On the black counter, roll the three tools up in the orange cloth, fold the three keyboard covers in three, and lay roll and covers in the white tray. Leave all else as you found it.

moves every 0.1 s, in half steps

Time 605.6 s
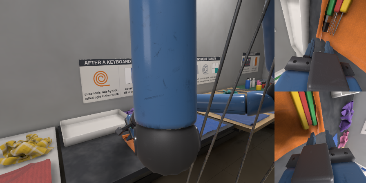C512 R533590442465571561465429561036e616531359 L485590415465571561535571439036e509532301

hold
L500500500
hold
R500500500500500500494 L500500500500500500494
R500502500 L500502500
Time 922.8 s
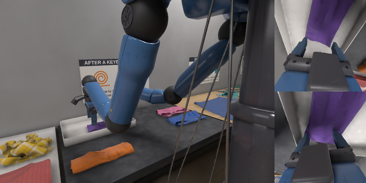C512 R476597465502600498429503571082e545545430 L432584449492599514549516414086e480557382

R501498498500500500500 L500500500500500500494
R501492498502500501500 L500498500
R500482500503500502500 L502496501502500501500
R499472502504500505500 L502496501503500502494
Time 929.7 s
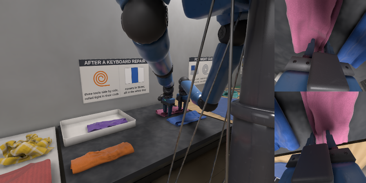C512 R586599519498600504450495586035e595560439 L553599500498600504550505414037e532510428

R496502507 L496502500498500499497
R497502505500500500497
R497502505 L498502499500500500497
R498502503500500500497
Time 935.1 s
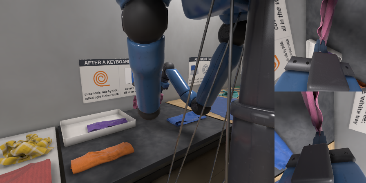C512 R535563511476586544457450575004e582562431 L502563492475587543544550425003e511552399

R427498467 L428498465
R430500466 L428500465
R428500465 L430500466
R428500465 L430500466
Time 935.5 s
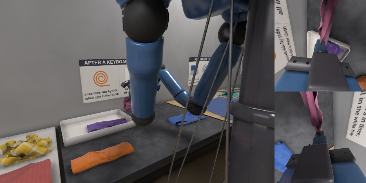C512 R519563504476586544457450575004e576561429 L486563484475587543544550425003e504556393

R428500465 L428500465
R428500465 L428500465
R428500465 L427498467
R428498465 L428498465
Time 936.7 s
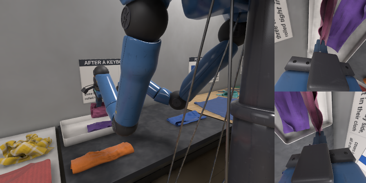C512 R471566481476587542457451576004e551551425 L438565462476587542544549424003e487559381

R451514474498498499500 L449516473496498500500
R464510482498498499500 L464512482
R478506490498500499500 L478506490
R491504495 L491502495500500500500
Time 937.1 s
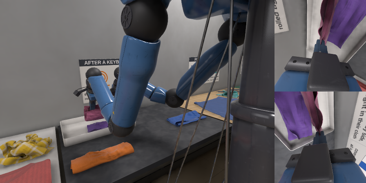C512 R464569477477588541456453576004e546548424 L431568458476588540544547424003e484559379

hold
hold
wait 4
R500504500 L500504500
R500510500 L500510500498500499500
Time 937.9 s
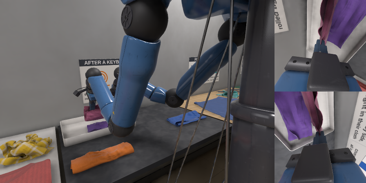C512 R464569477477588541456453576004e545547424 L431568458476588540544547424003e484559379

R500520500498500499500 L499520502
R499528502497500498500 L499528502498500499500
R501536498495500497500 L502536497495500497500
R504540493492500498500 L504540493491500495500
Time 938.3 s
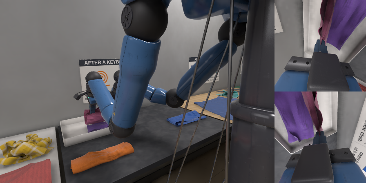C512 R464575477479590539455456578004e546548425 L431574458477590538545544423003e484560378

R508540486489500496500 L508542486490500494500
R511538481488500493500 L511540481488500493500
R513538478486500492500 L513536478486500492500
R514536476484500491500 L514534476484500491500
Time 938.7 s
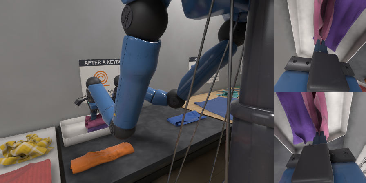C512 R466584474483594530453465581004e547549425 L433583454482594530547534419003e485561377

R515530474483500490500 L514530476483500490500
R515526474483500490500 L514528476483500490500
R513526478483500490500 L513524478483500490500
R512522479483500490500 L512522479483500490500
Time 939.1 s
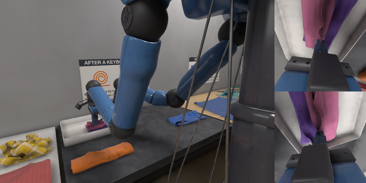C512 R469591468490598518451480585004e546548425 L436590449490598517549520415003e485560377

R510516483484500491500 L510516483484500491500
R510512487486500492500 L509514484486500492500
R505510491490500494500 L506510490490500494500
R504506493493500496500 L504506493493500496500
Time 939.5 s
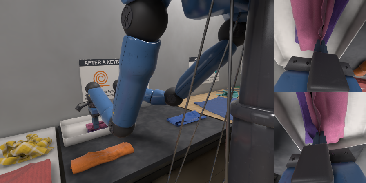C512 R471594465496600508450491586004e545546427 L438593446496600507550508414003e484559379

R502502497
hold
hold
R502498497500500500490 L501500498500500500490
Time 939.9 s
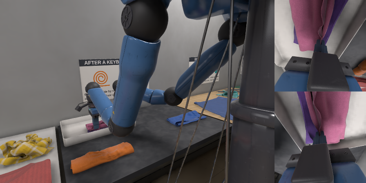C512 R471594465497600506450493587004e545546427 L438594445496600506550507414003e484559379

R504498493
R506500490498500499500 L502500497
R508500486 L503500495500500500510
R506500485498500499500 L504502493500500500504
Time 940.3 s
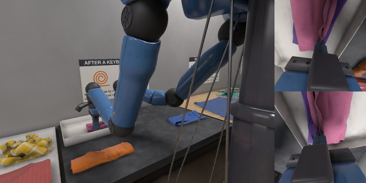C512 R472594463497600506450493587003e546547426 L439594445496600506550507414003e484560379

R505500487498500499510 L504502493500500500509
R505500491498500499508 L504500493
R504500493498500499516 L504500493500500500514
R504500493 L504500493
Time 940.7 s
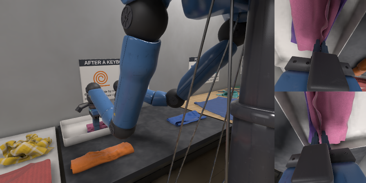C512 R473594460498600505450495587013e547548425 L440594443496600506550507414015e485560377

R504500493498500499513 L504500493500500500523
R504500493 L504500493
R504500493500500500510 L505500491500500500508
R504500493 L505500491
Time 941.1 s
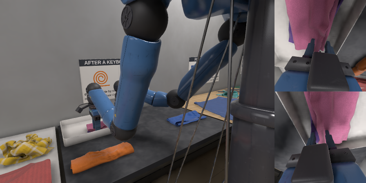C512 R474595459498600504450495587035e547549425 L441594441496600506550507414038e486561376

R503498495498500499505 L504498493500500500506
R503496495 L504496493502500501500
R502492497500500500500 L504492493503500502500
R502484497503500502500 L503484495505500503500
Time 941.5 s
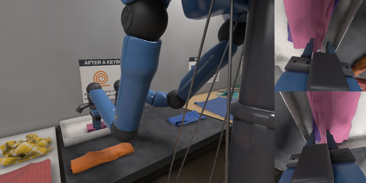C512 R475593458498600504450496587040e548549424 L441593440495600508550509414044e487562374

R502476497 L502476497509500505500
R502474497505500503500 L502474497510500506500
R501472498507500504500 L502474497510500506500
R501472498509500505500 L501472498510500506500
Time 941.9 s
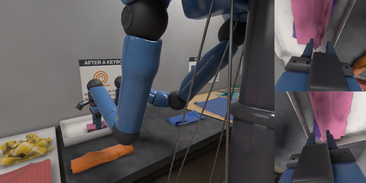C512 R475587457495600509451490586040e549550423 L442587439491598515550518415044e489563371

R500472500510500506504 L501472498512500507500
R500478500510500506500 L501476498510500506500
R500482500509500505500 L501482498507500504500
hold
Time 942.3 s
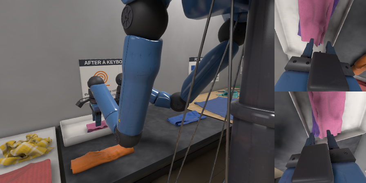C512 R475583457491598515451482585044e550552421 L442582439487597522549526416044e490564369

L500498500
hold
hold
hold
hold
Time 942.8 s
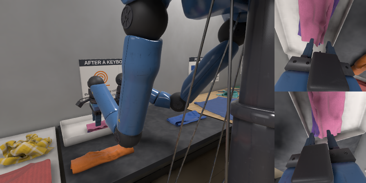C512 R475583457491598515451482585044e550552421 L442582439487597522549525416044e490564369

R501494498 L500494500
R500482500e500482500 L500482500e501482498
R500466500e500464500 L500466500e502464497
R500454500e500456500 L500454500e501456498
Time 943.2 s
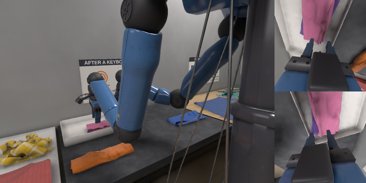C512 R475577457491598515451482586044e550548421 L442577439487597522549525416044e490560369

R503450499e497456501 L501450498e499458502
R500452500e497458501 L501452498e499458502
R500462500e500460500 L500464500e502460497
R500478500e503470499 L499480502e503470495
